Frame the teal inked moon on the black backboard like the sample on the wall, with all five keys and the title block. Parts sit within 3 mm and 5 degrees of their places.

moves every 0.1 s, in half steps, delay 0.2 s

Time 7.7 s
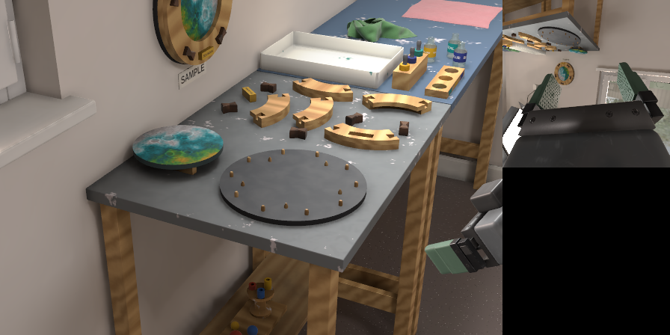C528 R568625442455561565433525430094e642579475

hold
B500500497
B500500490
B500500480
R499500502 B500500469
B500500459
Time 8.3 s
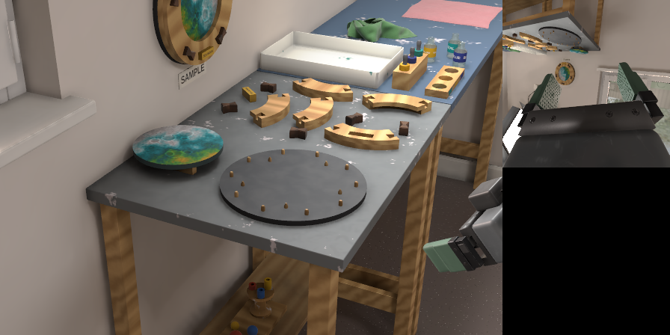C528 R567624444457561566431525432094e642579475

B500500450
B500500442
R500500503 B500500435
B500500428
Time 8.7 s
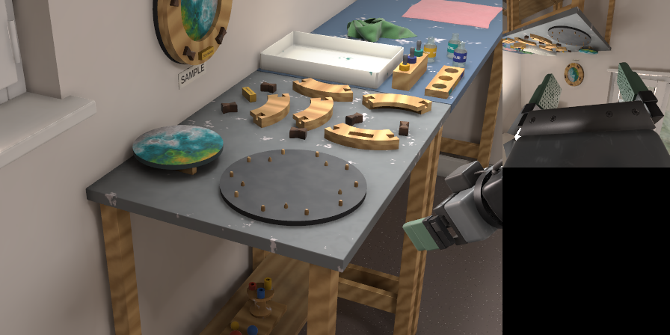C528 R563625457466561572423525442094e642579478

B500500423
B500500420
B500500416
B500500414
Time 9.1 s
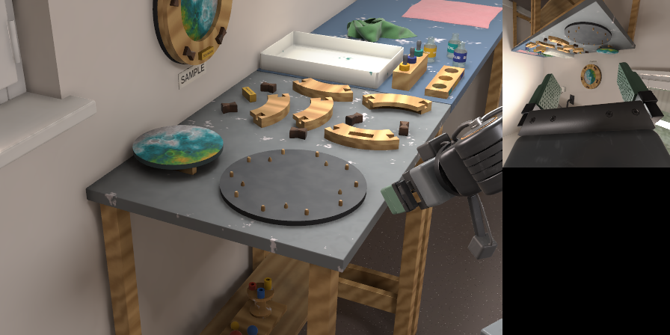C528 R562625482485561578411525462094e643579482

B500500414
B500500416
B500500419
B500500422
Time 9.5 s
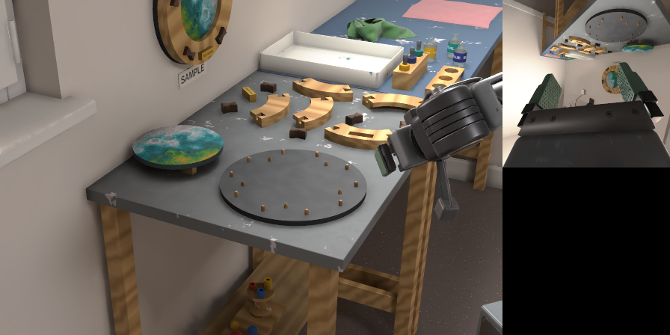C528 R566625503502561579405525482094e645579487

B500500427
B500500433
B500500440
B500500448
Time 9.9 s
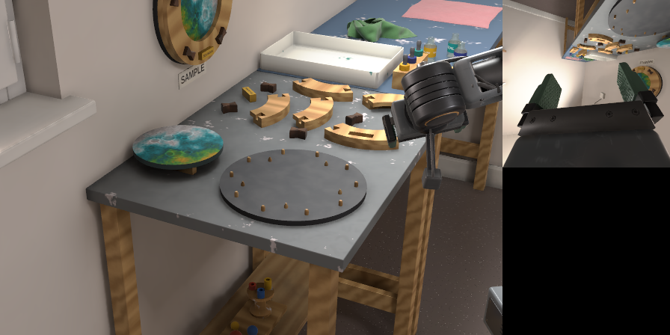C528 R575625525520561577403525505094e648579490

B500500457
B500500467
R498500499 B500500477
B500500487
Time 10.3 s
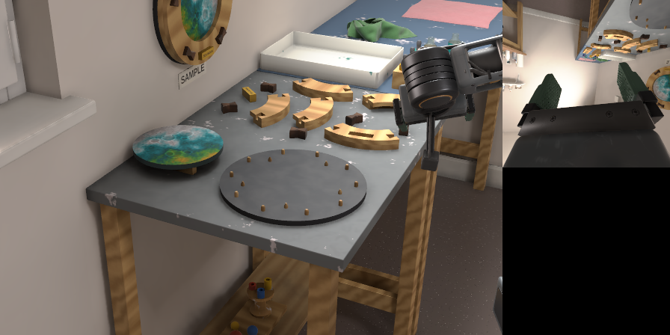C528 R581625534528561574405525515094e650579491

R500500497 B502500497
B509500506
R500500500 B520500515
B532501524
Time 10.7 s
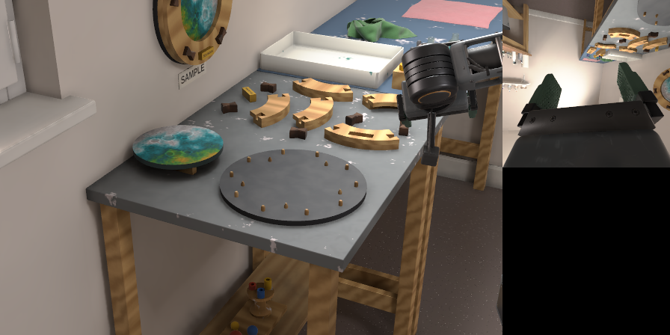C528 R581624537529561574405525517094e650579493

B543501531
R500500500 B552502537
B560502541
B565503545
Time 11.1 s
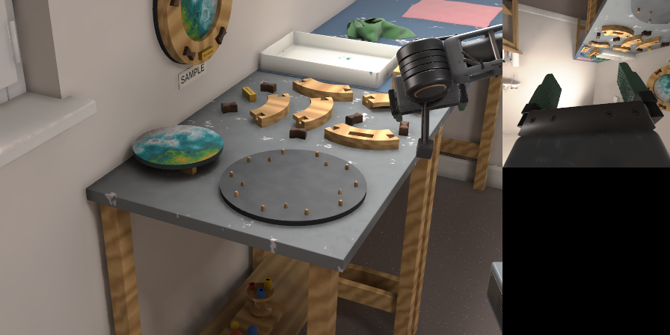C528 R577625548522561576404525508094e649579508

B568503547
B570503548
B569503547
B567503545
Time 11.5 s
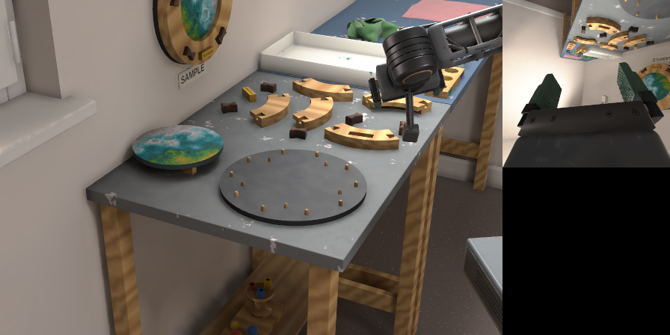C528 R568624564512561578403525495094e645579534

B561503542
B555502537
B546502531
B537501524
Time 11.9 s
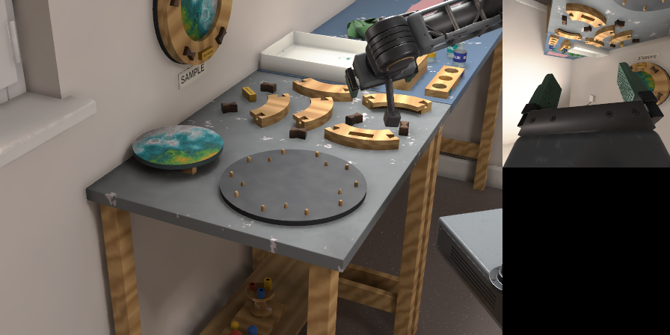C528 R558625577502561579405525483094e638579557

B526501517
R500500500 B514501508
B505500507
B504501515
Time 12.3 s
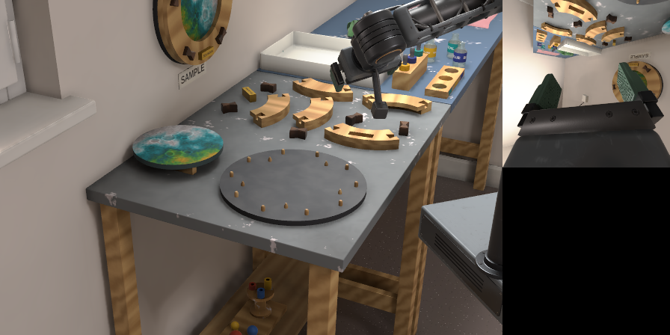C528 R554625582499561579406525479094e634579568

B507501530
R500500500 B512501546
B515501557
B518502566
